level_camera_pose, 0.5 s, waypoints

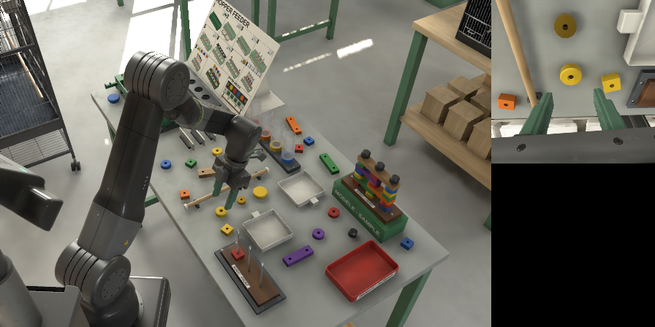R -53 1077 920, -28 94 -21, 60 0 -80, 50. Base. Camera 1143, 1 71 70, 100 -1 0
R487769480472594479560500420050 B500500500

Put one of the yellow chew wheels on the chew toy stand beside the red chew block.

R486782480471594482553500415050
